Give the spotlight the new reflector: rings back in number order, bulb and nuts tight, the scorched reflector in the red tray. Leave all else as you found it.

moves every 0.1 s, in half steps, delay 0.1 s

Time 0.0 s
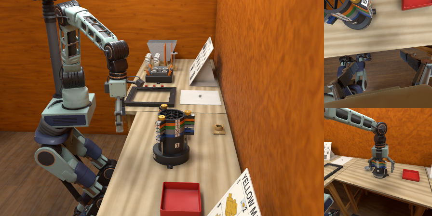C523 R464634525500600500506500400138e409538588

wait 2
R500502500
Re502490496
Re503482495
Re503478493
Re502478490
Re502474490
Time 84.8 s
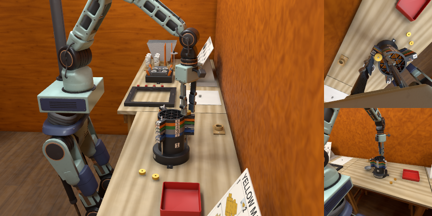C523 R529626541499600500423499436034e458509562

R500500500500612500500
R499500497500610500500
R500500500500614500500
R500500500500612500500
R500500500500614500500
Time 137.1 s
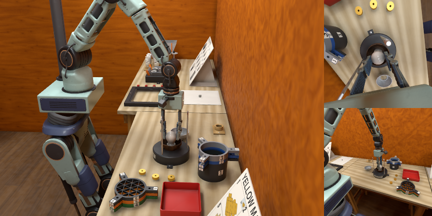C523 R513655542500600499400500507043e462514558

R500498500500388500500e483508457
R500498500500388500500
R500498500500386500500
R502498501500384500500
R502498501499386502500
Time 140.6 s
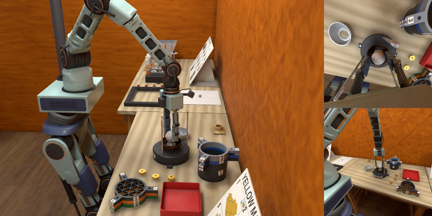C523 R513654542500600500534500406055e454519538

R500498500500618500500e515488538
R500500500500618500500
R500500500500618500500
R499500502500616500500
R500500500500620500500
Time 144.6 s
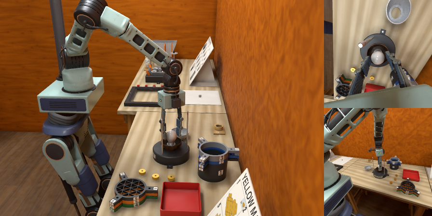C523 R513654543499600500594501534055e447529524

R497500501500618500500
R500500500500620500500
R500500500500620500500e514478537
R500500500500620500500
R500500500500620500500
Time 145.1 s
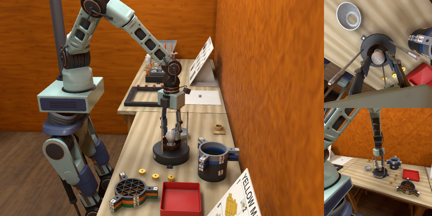C523 R513654542499600500572500430055e451521534

R500498500500618500500
R500500500500618500500
R500500500500618500500e515486534
R500500500500618500500
R500500500500618500500
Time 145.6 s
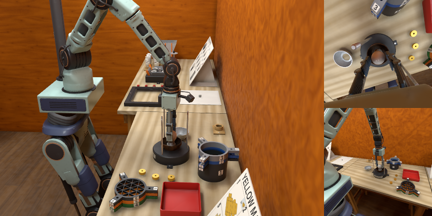C523 R513653542499600500468500405055e456516545

R500500500500620500500
R500500500500618500500
R500500500500608500485
R500498500500568500500
R500500500500524500500
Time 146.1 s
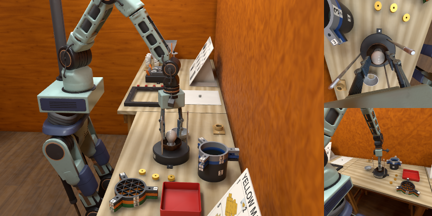C523 R513653542499600500401499484053e461514555

R500500500500504500500
R500500500500492500500e495502491
R500500500500450500500e490504478
R500500500500406500496
R500500500500384500500
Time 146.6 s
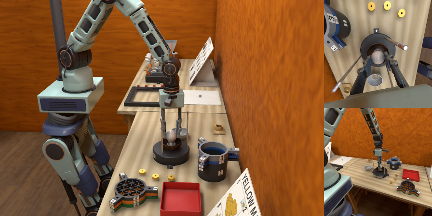C523 R513653542499600500402499481042e460514554

R500498500500382500500
R500498500500378500500e481510456
R502498501500378500500
R502498501500382500500
R502498501500380500500
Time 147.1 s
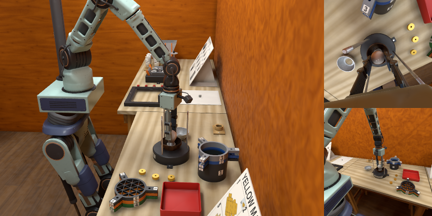C523 R512653542499600500473500404042e456516544

R502496501500380500500e478520457
R502496501500382500500
R501496503500380500500
R501496503501380498500
R501496503503380499500e479526455
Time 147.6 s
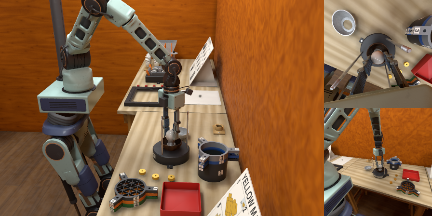C523 R512653542499600499574500433042e451521534

R501494503502380501500
R501494503500380500500
R501494503500378500500e481534460
R499498502502380501500
R500502500502388501500
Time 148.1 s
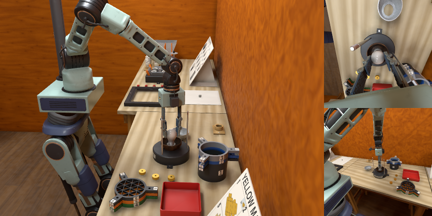C523 R513652542499600499593501538042e446529523

R500500500501430498500
R499500502501476498500
R499500502500496500500
hold
R500498500
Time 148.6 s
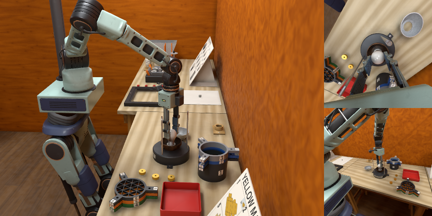C523 R513652543500600500560500580042e444533519

R500488500
R500472500
R498446499e478480505
R500426500
R500412500
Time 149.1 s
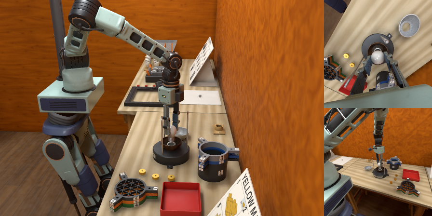C523 R513646543500600500560500580042e441530520

R499412502501500503500
R500410500
R500412500
R500414500e475474517
R502420501e480480515
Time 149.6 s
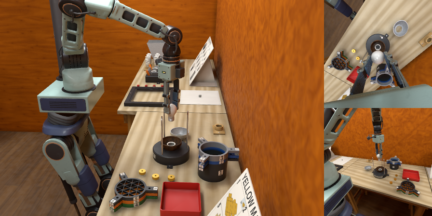C523 R513622543500600500560500580042e433520525

R513438510500504500500
R526460525500514500500
R547482546500538500500
R564498561500564500500
R572512569500578500500
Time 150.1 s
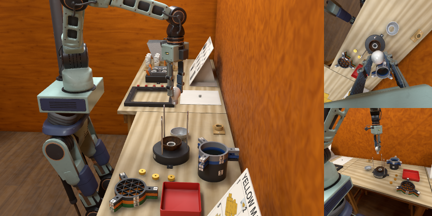C523 R518607548499600500571500570042e435515531

R573520571500586500500e581506544
R573526571499590497500e578514545
R573530570499590497500
R568532567501588498500
R568534567501590498500
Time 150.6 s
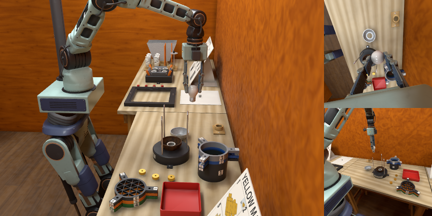C523 R538613566499600500600501499042e458518544

R568540567499590497500
R570542568499590497500
R566546566501590498500e566544553
R565550564501590498500e563550554
R562554560499588497500e559552558
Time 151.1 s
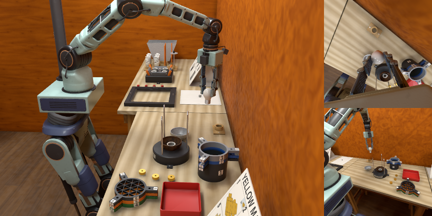C523 R557624584499600500566501425042e477527560

R559558558499586497500
R551566551501576498500
R542566537501560498500
R525554523501536498500
R511536510501514498500
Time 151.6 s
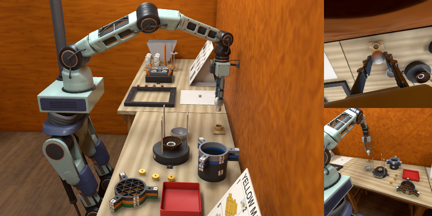C523 R571640599499600499500499400042e492543575

R504518502501504498500
hold
hold
hold
hold
hold
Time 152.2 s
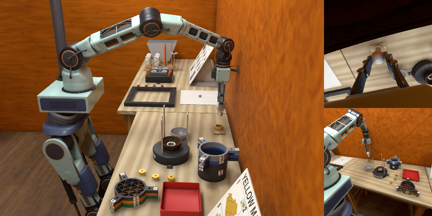C523 R573645600500600500493500400042e493546577

hold
R498510499
R498522499
R498538499
R498546499
R498548499
R500542500
